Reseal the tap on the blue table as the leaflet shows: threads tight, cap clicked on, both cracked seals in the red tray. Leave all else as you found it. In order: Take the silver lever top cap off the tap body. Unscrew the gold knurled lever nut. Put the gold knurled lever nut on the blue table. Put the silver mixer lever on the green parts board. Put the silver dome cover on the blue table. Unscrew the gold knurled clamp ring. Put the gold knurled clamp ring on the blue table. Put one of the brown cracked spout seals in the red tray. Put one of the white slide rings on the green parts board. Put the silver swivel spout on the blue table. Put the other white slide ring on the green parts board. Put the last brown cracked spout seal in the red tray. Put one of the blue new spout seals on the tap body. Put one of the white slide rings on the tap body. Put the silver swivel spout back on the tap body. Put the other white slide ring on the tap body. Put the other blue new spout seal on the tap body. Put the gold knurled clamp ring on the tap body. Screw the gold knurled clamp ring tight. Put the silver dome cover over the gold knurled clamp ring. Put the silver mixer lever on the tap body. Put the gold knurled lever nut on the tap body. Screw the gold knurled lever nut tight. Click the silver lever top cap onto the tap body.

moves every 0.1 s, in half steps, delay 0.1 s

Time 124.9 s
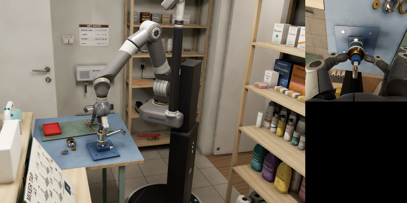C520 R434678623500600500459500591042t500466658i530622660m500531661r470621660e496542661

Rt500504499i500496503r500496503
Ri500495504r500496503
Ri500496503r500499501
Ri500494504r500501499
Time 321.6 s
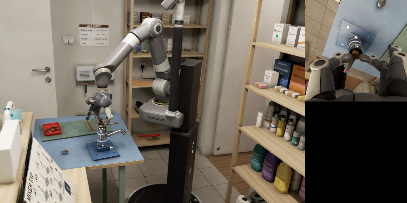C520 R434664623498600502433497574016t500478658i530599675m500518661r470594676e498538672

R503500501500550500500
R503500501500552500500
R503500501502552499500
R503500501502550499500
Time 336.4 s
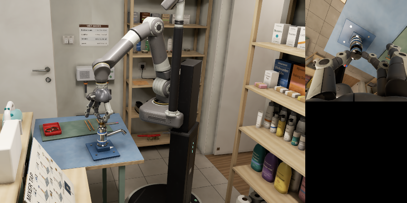C520 R434658623500600500424500565029t500472675i530595677m500525678r470595676e499537676

R501510502
R501510502
R500510500
R500512500
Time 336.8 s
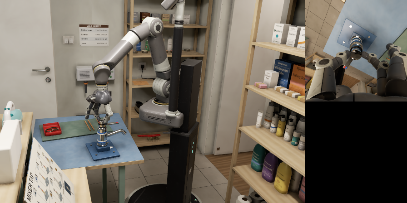C520 R434661623500600500424500565029t500472675i530595677m500525678r470595676e498537675

R500512500
R501514502
R501518502
hold
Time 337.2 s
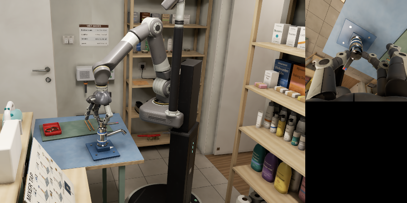C520 R434662623500600500424500565029t500472675i530595677m500525677r470595676e498538674

hold
R499500498500500500500
hold
hold
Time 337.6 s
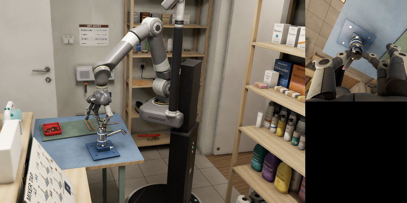C520 R434662623500600500424500565029t500472675i530595677m500525678r470595676e498538675

hold
R500500500
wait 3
Rt500516495m500475491r500499500
Rt500507498m500488497
Rt500499500m500500501r500501500
Rt500498500m500501500r500501500
Rt500497500m500503500
Rt500496500m500503499
Rt500494500i500511494m500506499r500511494
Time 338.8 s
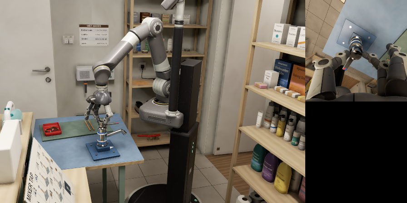C520 R434662623500600500424500565034t500470676i530595677m500527678r470596676e498538675

Ri500517491m500505500r500517490
Rt500497500i500519489r500521487
Ri500516489r500516489
Rt500498500i500512491m500502500r500513490
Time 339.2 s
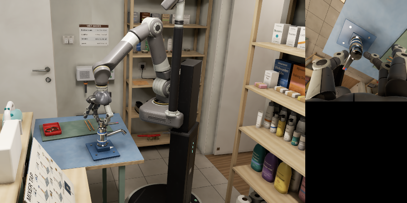C520 R434662623500600500424500565045t500465676i530610669m500533678r470610668e498538675

R500490500t500490500i500510492m500510500r500508493
R501476502t500482500m500519500
R505446504t500475500i500503497m500525500r500503498
R507418505
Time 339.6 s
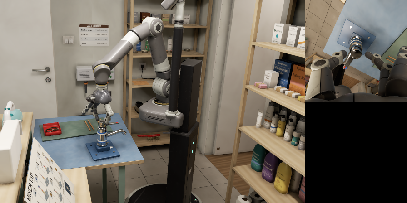C520 R434659623500600500424500565060t500457676i530623659m500541678r470623658e499537676

R525410516t500487500
R549420530i500504496
R564432540
R568442544
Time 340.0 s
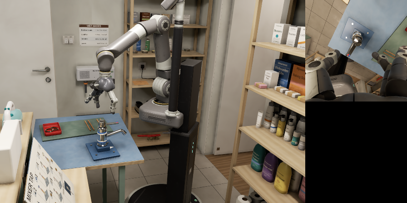C520 R440641626499600499424500565098t500439676i530621660m500560678r470625657e511534685

R557456537
R542470525
R523484512
R507494505i500504496
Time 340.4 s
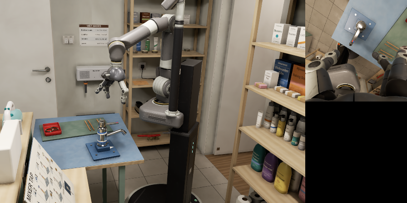C520 R452631634499600499424500565099t500438676i530622659m500560678r470624657e526533696

hold
hold
hold
hold
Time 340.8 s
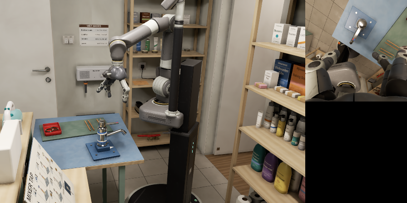C520 R453630635500600499424500565099t500438676i530622659m500560678r470624657e526533696

hold
hold
hold
hold
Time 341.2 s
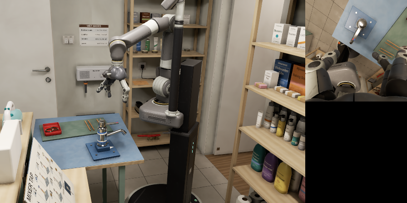C520 R453630635500600500424500565099t500438676i530622659m500560678r470624657e526533696

hold
hold
hold
hold
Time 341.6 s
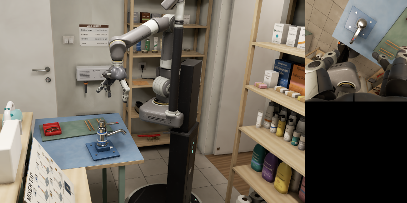C520 R453630635500600500424500565099t500438676i530622659m500560678r470624657e526533696

done
